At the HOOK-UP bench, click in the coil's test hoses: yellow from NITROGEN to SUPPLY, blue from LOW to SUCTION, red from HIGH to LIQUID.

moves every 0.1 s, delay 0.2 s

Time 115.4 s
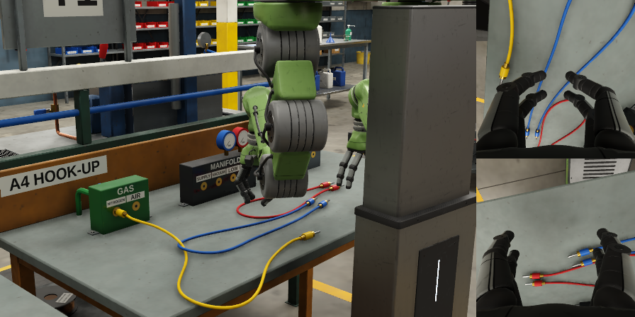C515 R593631693500600500421500438126t518426647i518574647m482574647r482426647e604595622 L518629640499600501408499540030t519523647i518477647m482477647r482523647e526593567

L550516485500521499500
L538517491499516499500
L525514496499511498500
L512508499
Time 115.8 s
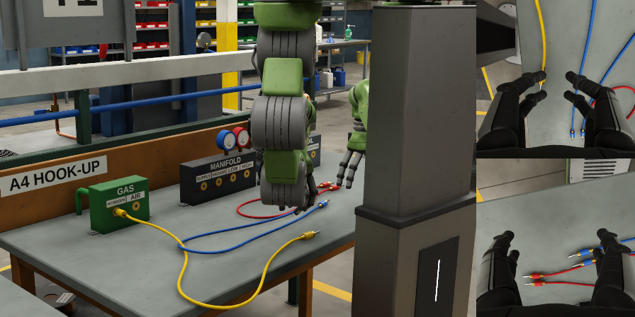C515 R593631693500600500421500438126t518426647i518574647m482574647r482426647e604595622 L540633632499600501426498567030t519523647i518477647m482477647r482523647e525596561

hold
L500500499
L500500499500500500500
L500500499
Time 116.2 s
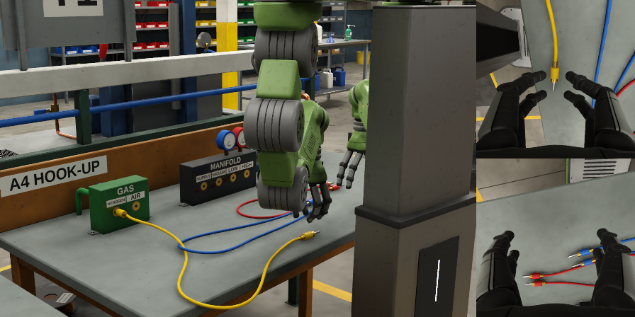C515 R593631693500600500421500438126t518426647i518574647m482574647r482426647e604595622 L547637631500600500432500574030t519523647i518477647m482477647r482523647e525598561

hold
L499501499
L498510497501502500500
L496520494501503500500
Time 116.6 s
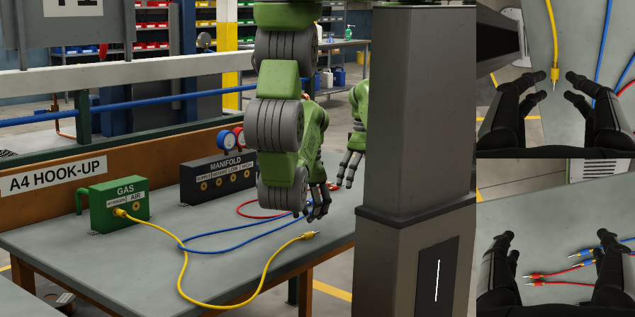C515 R593631693500600500421500438126t518426647i518574647m482574647r482426647e604595622 L547637631500600500432500574030t519523647i518477647m482477647r482523647e525598561

L495526493500503500500
L496527494500502500500
L498522497
L499515499
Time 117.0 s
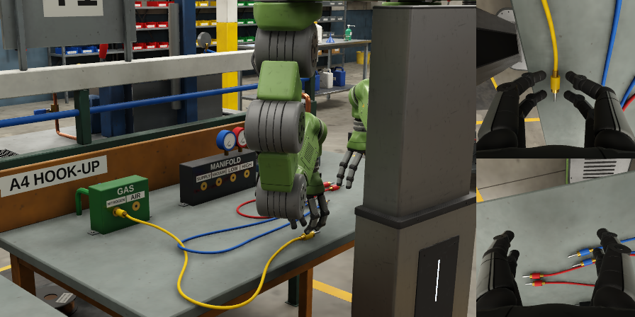C515 R593631693500600500421500438126t518426647i518574647m482574647r482426647e604595622 L545645629500600500435500576030t519523647i518477647m482477647r482523647e524601558

L500507500
hold
L500501499t500497500i500503500m500503500r500497500
L500502499t500495500i500505500m500505500r500495500
Lt500495500r500495500
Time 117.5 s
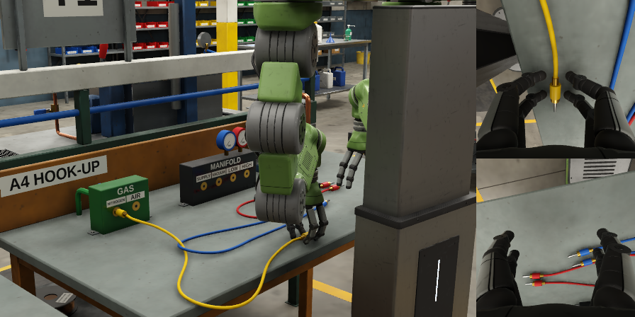C515 R593631693500600500421500438126t518426647i518574647m482574647r482426647e604595622 L545651629500600500436500576029t519523647i518477647m482478647r482522647e524603556

Lt500495500i500505500m500505500r500495500
L499502499t500495500i500505500m500505500r500495500
Lt500495500m500505500r500495500
Lt500495500i500504500m500502500r500498500
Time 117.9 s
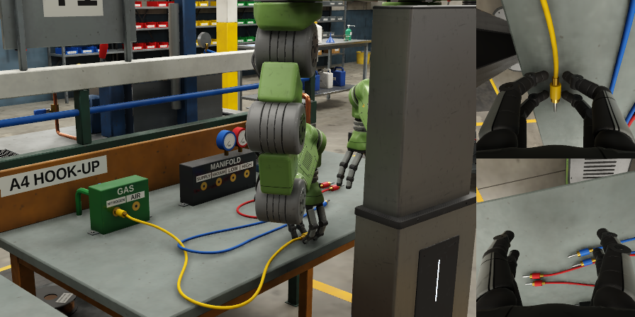C515 R593631693500600500421500438126t518426647i518574647m482574647r482426647e604595622 L545651629500600501435500576020t519517647i518482646m482482646r482518647e524603556

Lt500495500i500505500m500499500r500500499
Lt500495500m500499500r500500499
Lt500499500i500501500m500501500r500499500
Lt500486493i500521490m500523490r500477491
